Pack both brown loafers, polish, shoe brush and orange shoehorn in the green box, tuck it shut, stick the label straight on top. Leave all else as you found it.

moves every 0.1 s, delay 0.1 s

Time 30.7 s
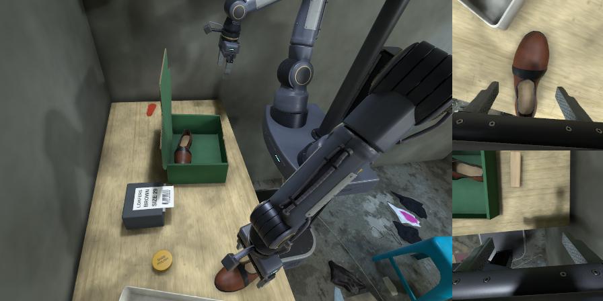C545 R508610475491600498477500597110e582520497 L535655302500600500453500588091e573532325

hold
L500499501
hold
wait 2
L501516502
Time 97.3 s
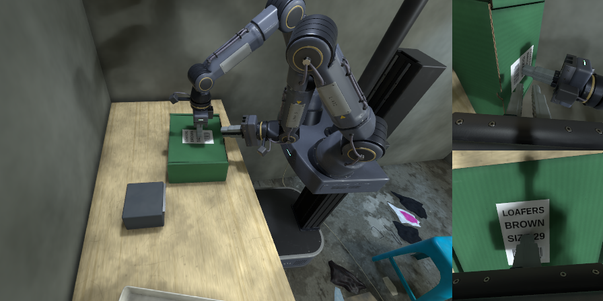C545 R495644412501600500485500599000e552537442 L512634408408533521466406495013e552540377

R511506502
R503507501
R501506500
hold
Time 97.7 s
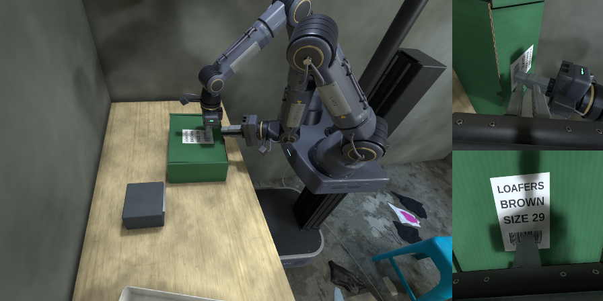C545 R499645413500600500485500599000e552537442 L512634408408533521466406495013e552540377

hold
hold
hold
R501490501 L501490500
R501475502500500500540 L501479500500500501540
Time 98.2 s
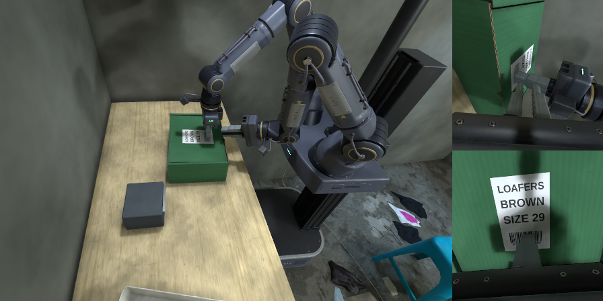C545 R499645413500600500485500599000e553536442 L512634408408533521465406495013e553539376

R502459507500500500540 L502470501500500501540
R503453516500500500540 L502467501500501500540
R506454526500500500540 L502469501500501500540
R510461534500500500540 L501474500500500500540
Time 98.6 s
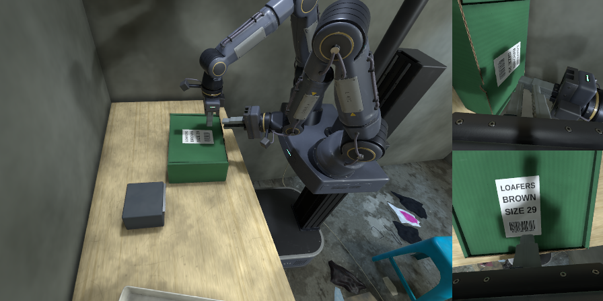C545 R500628418500600500485500599012e560528452 L512621408408532522466406495020e568527369

R509471537500500500540 L500481501500500500533
R507480535500500500527e514489522 L500487501
R504490520e507495510
R502497506 L501498500
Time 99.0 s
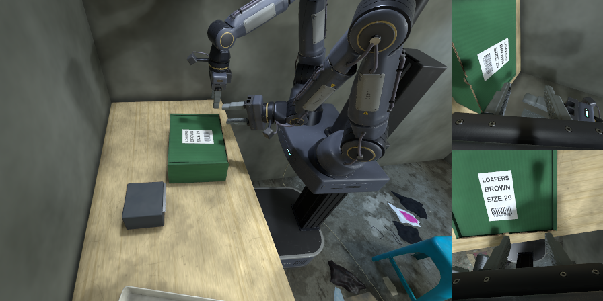C545 R504617432500600499485501599060e567522462 L512614408408532522466406495053e576523365

hold
hold
R501499500
hold
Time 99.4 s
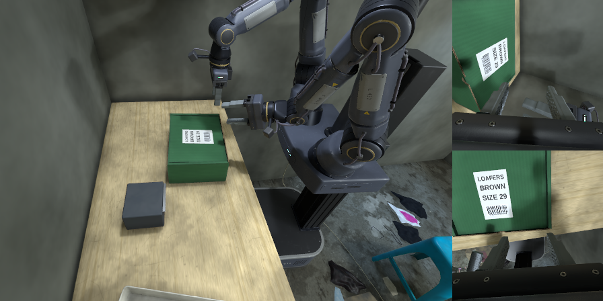C545 R504616433500600500485500599060e567522462 L512614408408532522466406495060e576523365

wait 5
R500500500
hold
R501499500
hold
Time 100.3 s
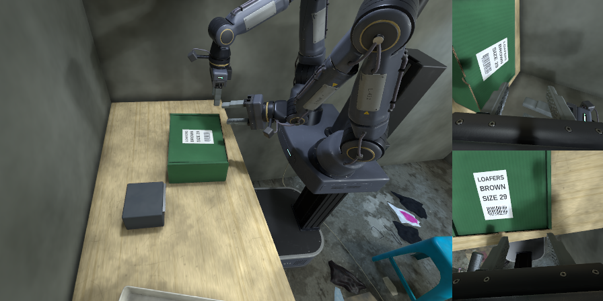C545 R503617432500600500485500599060e567522462 L512614408408532522466406495060e576523365

hold
hold
hold
hold
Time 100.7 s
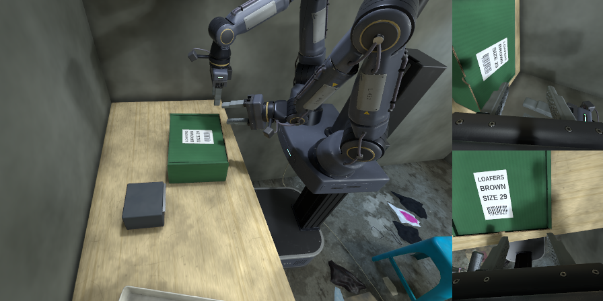C545 R503616432500600500485500599060e567522462 L512614408408532522466406495060e576523366

hold
hold
hold
hold
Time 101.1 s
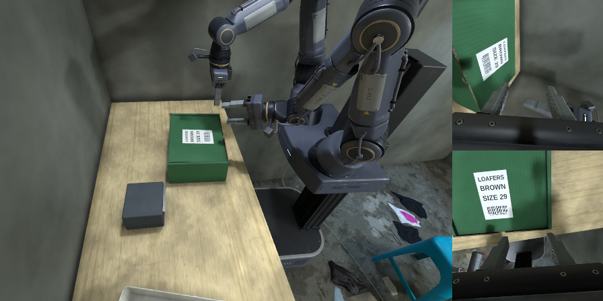C545 R503616432500600500485500599060e567522462 L512614408408532522466406495060e576523366

done
